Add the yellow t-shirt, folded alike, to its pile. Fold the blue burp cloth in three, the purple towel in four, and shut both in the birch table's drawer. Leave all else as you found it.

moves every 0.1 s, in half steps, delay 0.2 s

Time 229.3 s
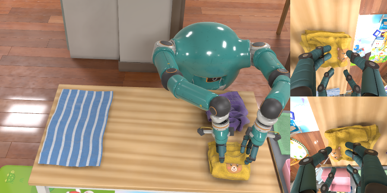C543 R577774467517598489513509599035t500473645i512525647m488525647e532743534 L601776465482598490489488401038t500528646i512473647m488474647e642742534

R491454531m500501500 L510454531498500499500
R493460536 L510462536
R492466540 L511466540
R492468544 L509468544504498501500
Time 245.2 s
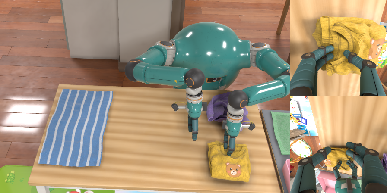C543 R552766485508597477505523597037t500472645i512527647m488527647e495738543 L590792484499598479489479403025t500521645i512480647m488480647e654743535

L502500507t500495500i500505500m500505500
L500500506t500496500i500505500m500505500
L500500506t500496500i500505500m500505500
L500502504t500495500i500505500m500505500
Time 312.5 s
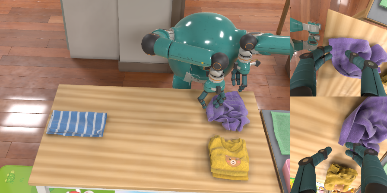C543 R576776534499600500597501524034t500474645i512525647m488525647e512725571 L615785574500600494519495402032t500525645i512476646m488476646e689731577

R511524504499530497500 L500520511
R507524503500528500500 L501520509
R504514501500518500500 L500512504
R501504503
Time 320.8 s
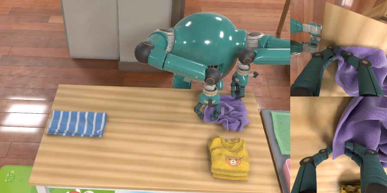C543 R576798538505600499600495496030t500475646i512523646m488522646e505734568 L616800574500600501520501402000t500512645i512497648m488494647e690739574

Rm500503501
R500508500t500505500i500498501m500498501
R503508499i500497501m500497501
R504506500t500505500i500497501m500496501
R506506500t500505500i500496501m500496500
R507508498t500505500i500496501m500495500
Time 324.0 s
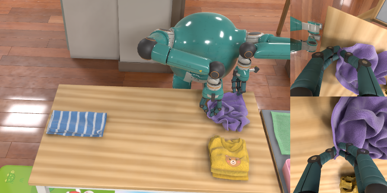C543 R578790538504600496599496486000t500491646i512507646m488506647e507729570 L615792573500600497523497403000t500512645i512497648m488495647e690734576

R487460506493522502500e486496508 L496460494492500499500
R485458507492524499500e484494509 L495458492492500499500
R480456507492524499500e481494510 L495454490491502501500
R478454507492526499500e481494510 L495454492489502500500
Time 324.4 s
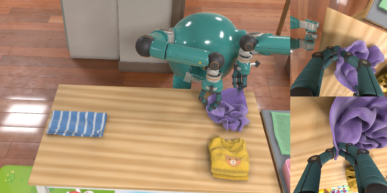C543 R576782539502600491596496472000t500491646i512507646m488506647e505727572 L615784572500600491523491403000t500512645i512497648m488495647e689730578

R478454509490528498500e482488514 L493454489489500500500e489488500
R475454510490528498500 L492454488489502500500e486496492
R475454510490528498500 L494454487490502498500
R475454510489530496500e480486518 L494452487490502498500
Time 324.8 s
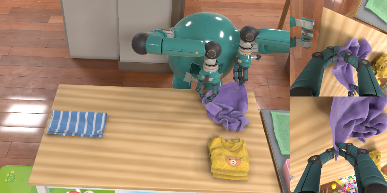C543 R571772541501599484588492454000t500492645i512507646m488506647e501726574 L613773569499599483523484404000t500512645i512497647m488495647e688727579

R475454510489530494500e480494514 L492452486489502500500
R476454508489526494500e482492514 L492454488489502500500
R476456506489524496500 L492456488489502500500
R478458509489526494500 L492456486489502500500
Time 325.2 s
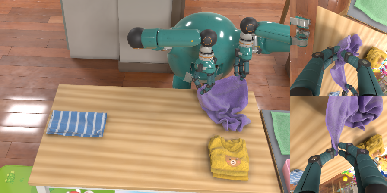C543 R565761543500597476575484436000t500492645i512507646m488506647e496722579 L612763566499597475521476405000t500512645i512497647m488495647e685724579

R479460509489524494500 L494460487489502500500
R480458507489522494500 L492460488489502500500
R480460507490522492500e488500508 L492460488490502498500
R480460507490522492500 L492460486490504498500
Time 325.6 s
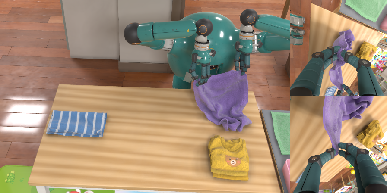C543 R560752545499595468561475425000t500492645i512507646m488506647e493719583 L610753563498595468520469407000t500512645i512497647m488495647e682720580

R479464505490520492500 L490462486490504498500
R481460506490520492500 L490462486490504498500
R480462507490520492500 L490460488490506498500
R482462508490520492500 L492462488490506498500
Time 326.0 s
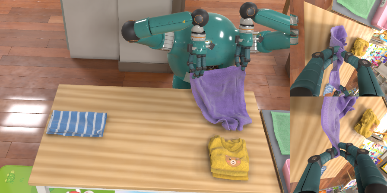C543 R556743546499592461547466418000t500492645i512507646m488506647e490718586 L608744560498592461517462409000t500512646i512497647m488496647e679717580

R480462507490520492500 L490464486488506498500
R481462506488518491500e491500507 L490462486489506496500
R481464506488518491500e492502504 L490464486489506496500
R481464506489518489500 L489464485489508496500
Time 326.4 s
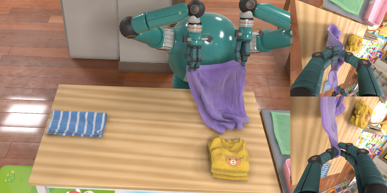C543 R551734548498589454531457415000t500492645i512507646m488506647e488716590 L606736557498589454512454412000t500512646i512497647m488496647e675714580

R482462508489518489500 L489464485489508496500
R482464508489518489500 L489464485489508496500
R483466506491516490500 L489466485489508496500
R481466506491516490500 L489466485489508496500
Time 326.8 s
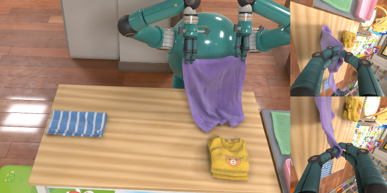C543 R547726549498585447516448416000t500492645i512507646m488506647e486715592 L604727553498585447506447415000t500512646i512497647m488496646e671711581

R481466506489516489500e495498509 L489466485489508494500
R483468506489514489500e497502503 L489468485491506495500
R490480505493508495500 L493482491494504498500
R497494501498504499500 L499494497496502499500
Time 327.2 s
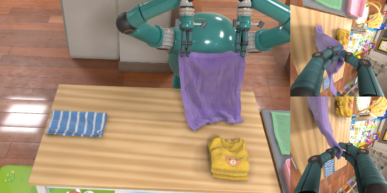C543 R543718551498581441501441419000t500492645i512507646m488506647e484714595 L601720550497580441499440420000t500512646i512498647m488496646e668709582

hold
R500500500500500500500
hold
R500500500
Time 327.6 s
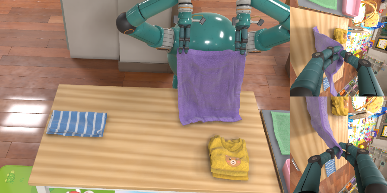C543 R542716551497579439496439421000t500492645i512507646m488506647e484714595 L600717549498579438496438421000t500512646i512498647m488496646e666708582

hold
hold
hold
hold
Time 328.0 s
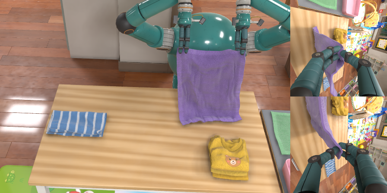C543 R542716551497579439497439421000t500492645i512507646m488506647e484714595 L600717549498579438496438422000t500512646i512498647m488496646e666708582

hold
hold
hold
hold
hold
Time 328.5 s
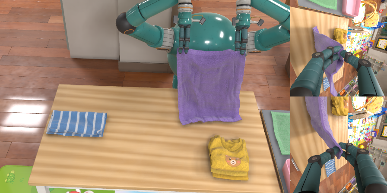C543 R542716551497579439497439421000t500492645i512507646m488506647e484714595 L600717549498579438496438421000t500512646i512498647m488496646e666708582

hold
hold
hold
hold
hold
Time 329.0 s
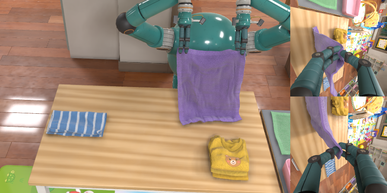C543 R542716551497579439497439421000t500492645i512507646m488506647e484714595 L600717549498579438496438421000t500512646i512498647m488496646e666708582

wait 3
R500486494498500499500 L500486494497500501500
R501472485494500500500 L503472486496500500500
R503470482493500502500 L504468482494500500500
R501472479494500500500e514496490 L503470482494500500500
R501474479494500500500e513500488 L501472479494500500500
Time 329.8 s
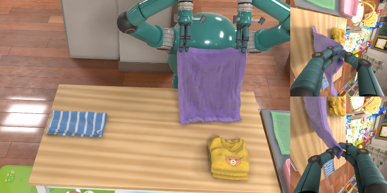C543 R542712549497577437497436423000t500492645i512507646m488507647e485713594 L601713547497577437497437423000t500512646i512498647m488496646e665708582

R500474477494500500500 L502474477496500500500
R503476475 L502478477
R503478475497500501500 L503480475497500501500
R501482475 L502482473
